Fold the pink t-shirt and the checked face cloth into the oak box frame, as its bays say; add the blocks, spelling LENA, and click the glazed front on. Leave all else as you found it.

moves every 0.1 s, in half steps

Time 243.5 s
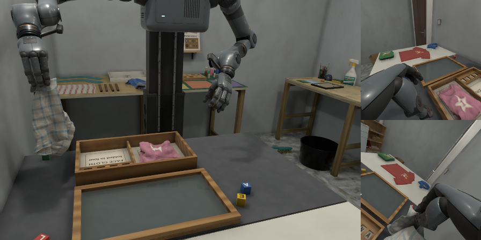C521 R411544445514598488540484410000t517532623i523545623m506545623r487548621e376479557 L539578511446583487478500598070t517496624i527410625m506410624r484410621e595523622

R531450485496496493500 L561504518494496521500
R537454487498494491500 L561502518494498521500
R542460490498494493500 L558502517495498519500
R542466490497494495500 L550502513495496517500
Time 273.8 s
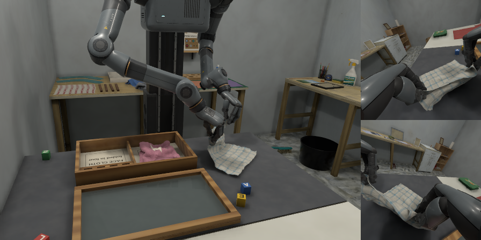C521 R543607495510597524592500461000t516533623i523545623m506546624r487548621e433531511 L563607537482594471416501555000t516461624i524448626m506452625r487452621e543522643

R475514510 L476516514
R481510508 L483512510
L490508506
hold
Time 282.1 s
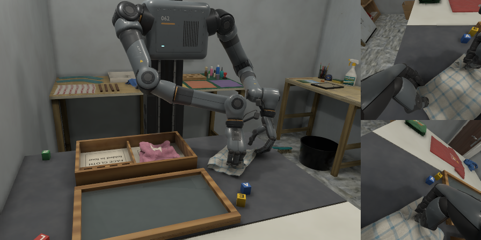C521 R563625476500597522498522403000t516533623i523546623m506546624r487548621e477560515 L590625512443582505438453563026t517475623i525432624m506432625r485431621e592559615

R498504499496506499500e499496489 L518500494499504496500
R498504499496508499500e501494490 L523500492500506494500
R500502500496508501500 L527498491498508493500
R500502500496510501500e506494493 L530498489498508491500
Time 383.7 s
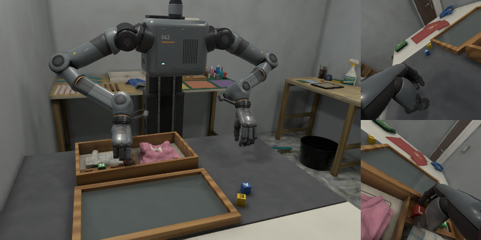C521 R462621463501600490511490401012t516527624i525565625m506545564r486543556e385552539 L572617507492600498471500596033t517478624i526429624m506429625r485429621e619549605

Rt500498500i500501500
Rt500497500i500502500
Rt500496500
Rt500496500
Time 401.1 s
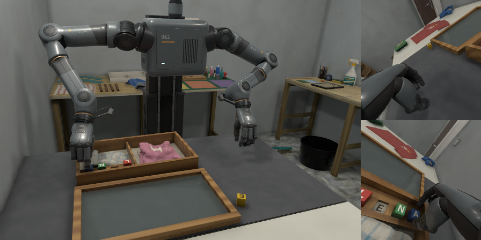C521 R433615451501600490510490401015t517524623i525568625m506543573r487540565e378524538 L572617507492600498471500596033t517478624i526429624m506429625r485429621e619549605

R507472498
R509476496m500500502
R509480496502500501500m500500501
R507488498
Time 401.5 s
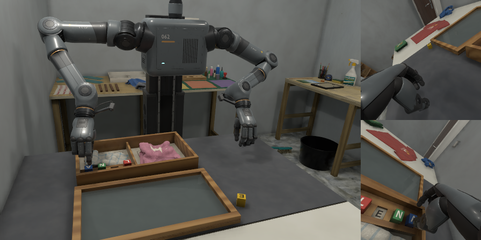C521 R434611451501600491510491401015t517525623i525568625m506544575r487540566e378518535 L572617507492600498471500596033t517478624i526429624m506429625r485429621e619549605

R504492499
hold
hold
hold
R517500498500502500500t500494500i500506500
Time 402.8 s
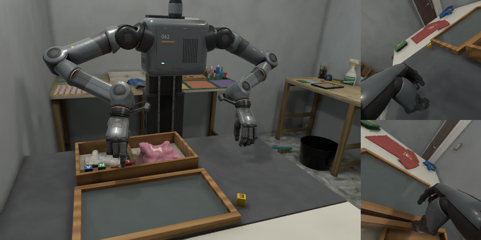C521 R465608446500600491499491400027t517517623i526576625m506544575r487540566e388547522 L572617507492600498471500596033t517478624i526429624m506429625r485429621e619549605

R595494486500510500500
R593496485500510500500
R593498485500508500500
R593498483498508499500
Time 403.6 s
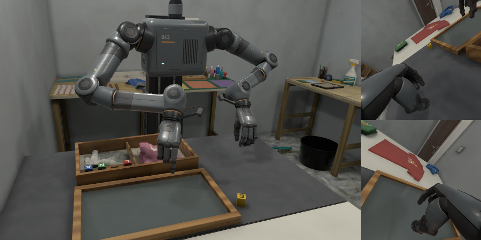C521 R506607438498600492483491402027t517517623i526576625m506544575r487540566e426568500 L572617507492600498471500596033t517478624i526429624m506429625r485429621e619549605

R596502480498512499500e607508470
R595504477498512499500e608500475
R593506477500512500500e608492481
R592508479500512500500e609486487
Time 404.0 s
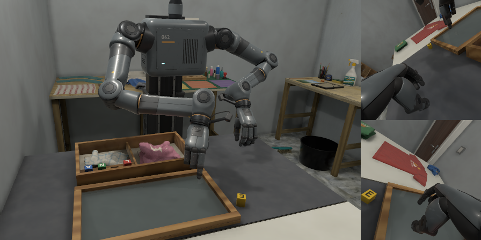C521 R524608434497600492475491404027t517517623i526576625m506544575r487540566e449569495 L572617507492600498471500596033t517478624i526429624m506429625r485429621e619549605

R592508479498512499500e607480493
R588510480498512499500
R584510481499512498500
R574516484499512498500
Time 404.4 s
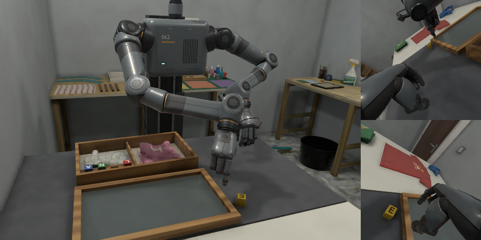C521 R546610429496600492465491407027t517517623i526576625m506544575r487540566e473563495 L572617507492600498471500596033t517478624i526429624m506429625r485429621e619549605

R564522486498512499500
R546528489500508500500
R531526494501506498500e556472521
R513518497e527484509
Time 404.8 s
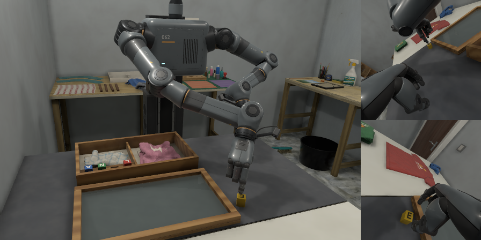C521 R557616427496600492459491409027t517517623i526576625m506544575r487540566e491556500 L572617507492600498471500596033t517478624i526429624m506429625r485429621e619549605

hold
hold
hold
R500504500
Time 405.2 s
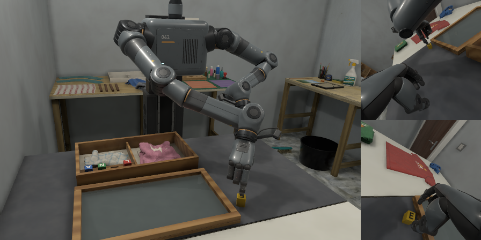C521 R557616426496600492458491410027t517517623i526576625m506544575r487540566e492555500 L572617507492600498471500596033t517478624i526429624m506429625r485429621e619549605

R502510501
R502516501e509494504
R500520500e512494503
R501524498e518494511
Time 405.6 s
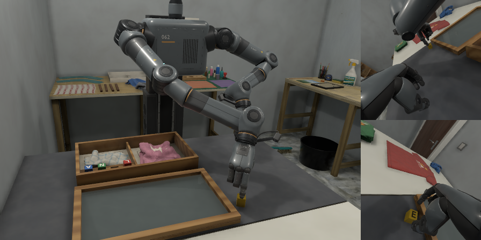C521 R557620426496600492458491410027t517517623i526576625m506544575r487540566e494554501 L572617507492600498471500596033t517478624i526429624m506429625r485429621e619549605

R501526498500502500500e524494519
R502524501e530492527
R502522501e533492531
R503516503e525490523
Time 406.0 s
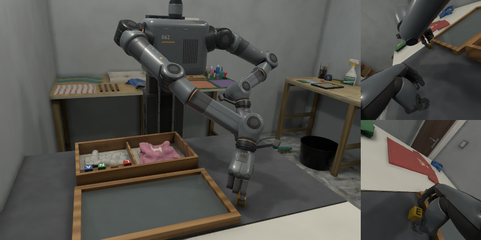C521 R558625426496600492458492410027t517517623i526576625m506544575r487540566e500553506 L572617507492600498471500596033t517478624i526429624m506429625r485429621e619549605

R500510500e514490510
hold
R499502498
hold
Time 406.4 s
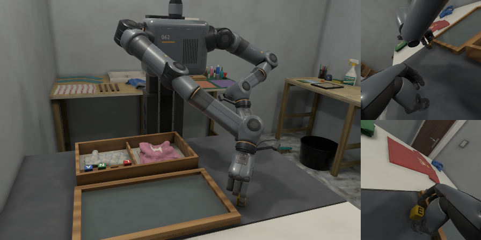C521 R558627426496600492458491410027t517517623i526576625m506544575r487540566e502552507 L572617507492600498471500596033t517478624i526429624m506429625r485429621e619549605

hold
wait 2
Rt500506500i499495500
hold
hold
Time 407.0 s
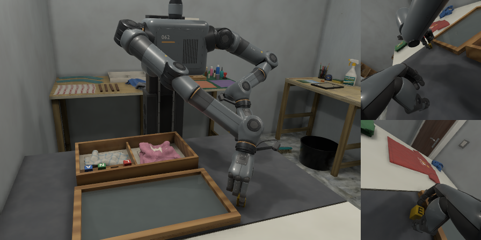C521 R558627426496600492458492410021t517521623i526572625m506544575r487540566e502552507 L572617507491600498471500596033t517478624i526429624m506429625r485429621e619549605

Rt500504500i499496500
Rt500504500i499496500
Ri499496500
Rt500504500i499495500
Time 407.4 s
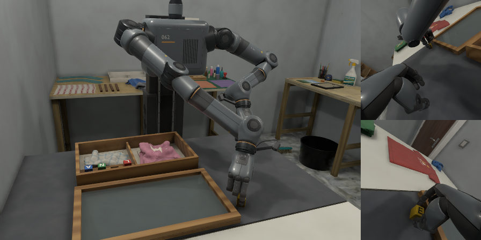C521 R558627426496600492458492410014t517525624i525568625m506544575r487540566e502552507 L572617507491600498471500596033t517478624i526429624m506429625r485429621e619549605

Rt500504500i499495500
Rt500504500i499495500
Rt501502499i500497499
Rt501506498i500494498m500500498r500501498
Rt501510497i499491496m500500497r500500497
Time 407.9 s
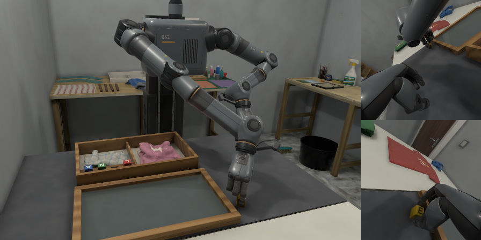C521 R558627426496600492458491410011t517527623i525565625m506544574r487540566e502552507 L572617507492600498471500596033t517478624i526429624m506429625r485429621e619549605

Ri499491497m500500497
Rt501510498m500500497r500500497
Rt502510498i499491498m500500497r500500497
Rm500500497
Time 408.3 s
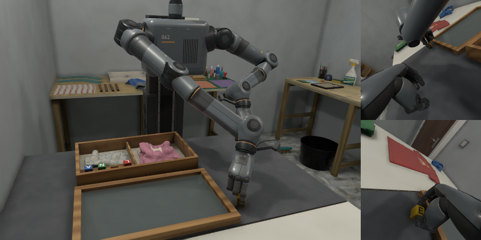C521 R558627426496600492458492410010t516528623i525564624m506544570r487540562e502552507 L572617507492600498471500596033t517478624i526429624m506429625r485429621e619549605

Rm500500497r500500497
R499496504e482502481
R499476502i499490497m500500497r500501497e455502451
R496454499498498499500e436498436
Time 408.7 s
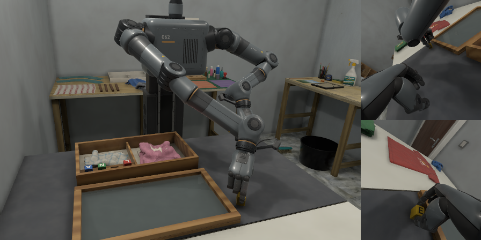C521 R558625427496600492458491410010t516528623i525564625m506544567r487541559e498552502 L572617507491600498471500596033t517478624i526429624m506429625r485429621e619549605

R491442502500496500500m500500497e433492439
R477444510502492501500m500501498r500501499e422500444
R454448519500490500500
R432456523500488500500
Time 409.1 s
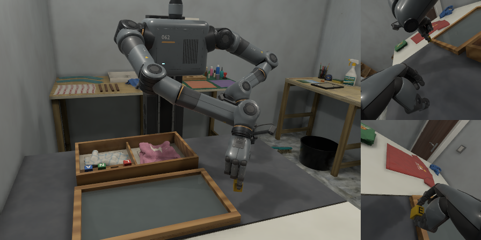C521 R553613429496600491462490408010t516528623i525564625m506545564r487542557e480552490 L572617507491600498471500596033t517478624i526429624m506429625r485429621e619549605

R415468525502486501500
R410484526502486501500
R412494527502486501500
R414498527502488501500e395500497
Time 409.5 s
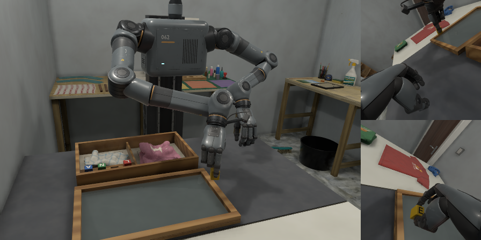C521 R534607434498600490472490405010t516528623i525564625m506545564r487542557e454555485 L572617507491600498471500596033t517478624i526429624m506429625r485429621e619549605

R415500525502488501500e398494502
R415500525502488501500e401490507
R413502525504488501500
R409500524502488501500
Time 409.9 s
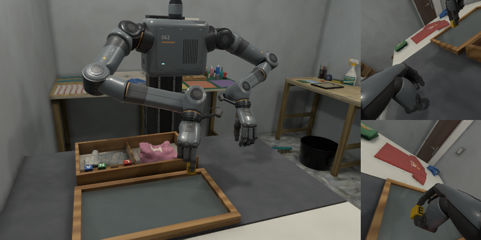C521 R516607439499600491481491402010t516528623i525564625m506545564r487542557e432553486 L572617507491600498471500596033t517478624i526429624m506429625r485429621e619549605

R409500524502488501500
R411500524502490501500
R411498524500490500500t503509498m500500499r500501499e412458535
R411498524500488500500
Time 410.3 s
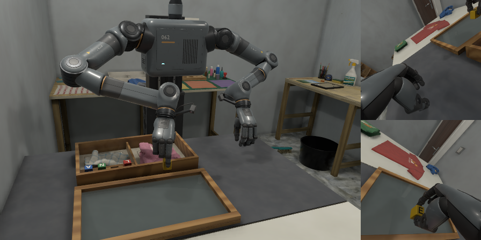C521 R496607445500600491489491401010t516528623i525564625m506545564r487542557e411546494 L572617507491600498471500596033t517478624i526429624m506429625r485429621e619549605

R411500524502488501500
R411500524502490501500
R413498525500488500500
R412500527500488500500
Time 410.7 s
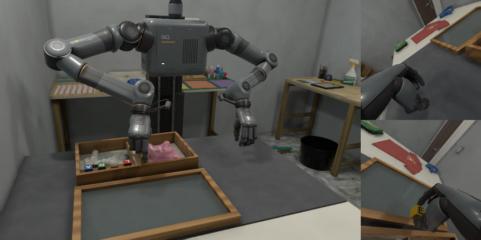C521 R477606450500600491498491400010t517528623i525564625m506545563r486543556e394534505 L572617507491600498471500596033t517478624i526429624m506429625r485429621e619549605

R414500527500490500500
R413504531500490500500
R410510534500490500500
R423524532500492500500
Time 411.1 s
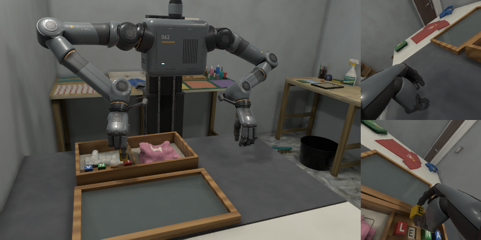C521 R458607457501600490506490401010t517528623i525564625m506545563r486543556e385516517 L572617507491600498471500596033t517478624i526429624m506429625r485429621e619549605

R454542519
R480552505502498501500
R496546499
R501532498e502526492
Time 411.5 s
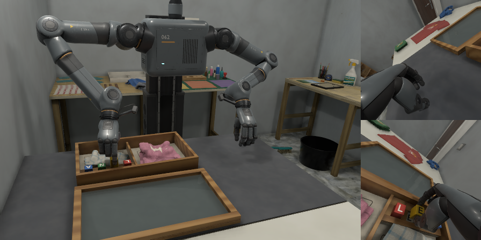C521 R452617459501600491509491401010t517528623i525564625m506545563r486543556e384518519 L572617507492600498471500596033t517478624i526429624m506429625r485429621e619549605

R499514502e504508493
R499502502
hold
hold
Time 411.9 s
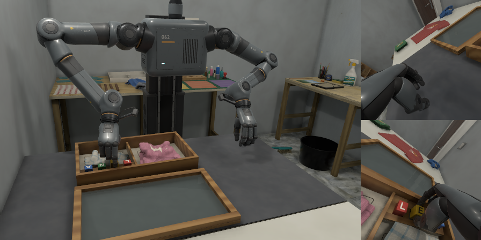C521 R452619459501600491509491401010t517528623i525564625m506545563r486543556e385519518 L572617507491600498471500596033t517478624i526429624m506429625r485429621e619549605

hold
R500500500
R501502502499500502500
hold
R501504502
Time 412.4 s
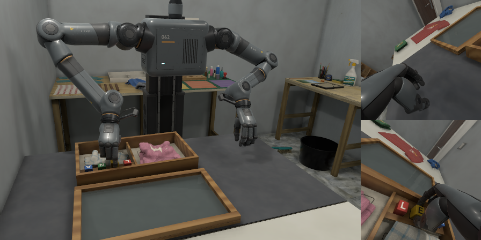C521 R452619460500600491509491401010t517528623i525564625m506545563r486543556e385519518 L572617507492600498471500596033t517478624i526429624m506429625r485429621e619549605

R500504500
R500506500
R500506500
hold
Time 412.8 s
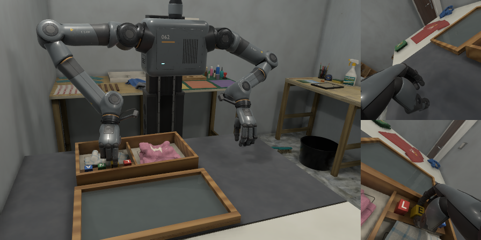C521 R452620460500600491509491401010t517528623i525564625m506545563r486543556e385520518 L572617507492600498471500596033t517478624i526429624m506429625r485429621e619549605

R500502500
hold
hold
hold
R500502500
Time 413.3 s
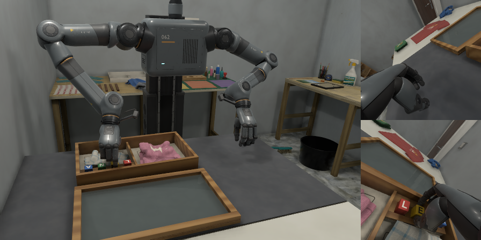C521 R452621460500600491509491401010t517528623i525564625m506545563r486543556e385521518 L572617507492600498471500596033t517478624i526429624m506429625r485429621e619549605

R500504500
R500504500
R500504500
hold
hold
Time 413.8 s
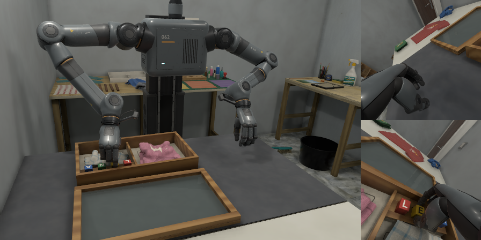C521 R452621460500600491509491401011t516527623i525565625m506545563r486543556e385521518 L572617507492600498471500596033t517478624i526429624m506429625r485429621e619549605

Rt501507499i499493498
Rt501502499i500497499
Rt500499500i500501500
Rt500499500i500501500
Rt500498500i500502500
Rt500498500i500502500
Rt500497500
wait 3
R500494500t501498500
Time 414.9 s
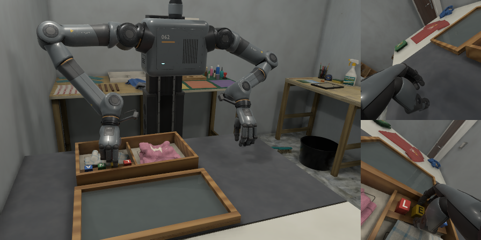C521 R452621460500600491509491401015t516525623i525568625m506545563r486543556e385521518 L572617507492600498471500596033t517478624i526429624m506429625r485429621e619549605

R500488500i500501500
R500478500m500499503r500499503
R500472500i500501500m500500506r500498506
R501468498t500501500m500501507r500498507
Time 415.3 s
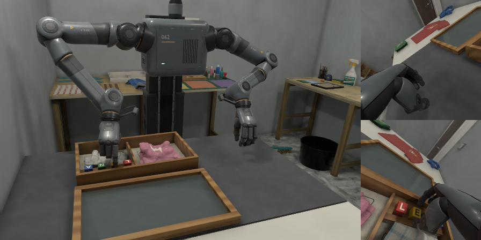C521 R452617460500600491509491401017t517523623i525569625m506544567r487541560e385518518 L572617507492600498471500596033t517478624i526429624m506429625r485429621e619549605

R500468494m500500506r500498506
R499468489t500500501m500500505r500499505
R497472487501500498500m500499504r500500503
R499480487
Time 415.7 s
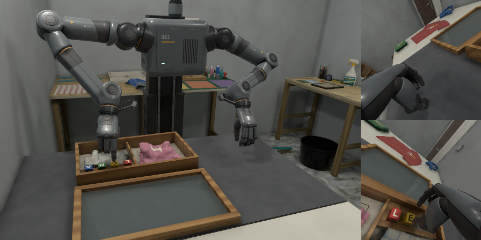C521 R452611458500600491509491401017t517523624i526569625m506544573r487540566e385512520 L572617507492600498471500596033t517478624i526429624m506429625r485429621e619549605

R501486490m500500502
R500492494m500500501
hold
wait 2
Rt500497500i501506501m500500504r500500501
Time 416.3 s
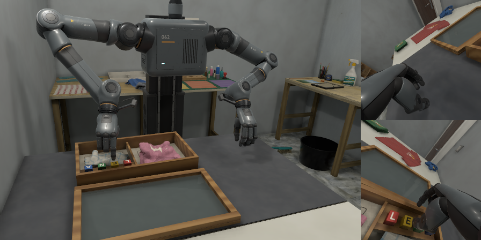C521 R452609456501600491509491401017t517523624i526569625m506544575r487540566e385511520 L572617507492600498471500596033t517478624i526429624m506429625r485429621e619549605

Rt499486501i501515502m500503520r500498513
Rt500473500i503528501m500524541r500511539
Rt500470498i503528498m500555543r497546553
Rt500477497m500553528r495564540
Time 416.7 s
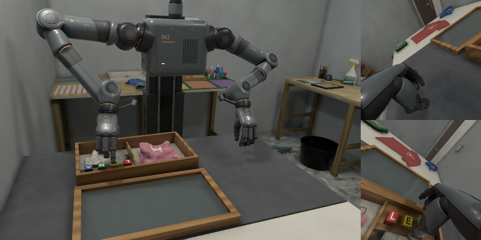C521 R452609456501600491509491401077t517496624i528599626m506579622r486564616e385511520 L572617507492600498471500596033t517478624i526429624m506429625r485429621e619549605

Ri501511497m500536509r495555515
Rm500518501r498524501
Rr499510498
R501500498500502500500t501502500i499493501m500497499r500500499 L501500498t500502500i500497500m500498500r500497500
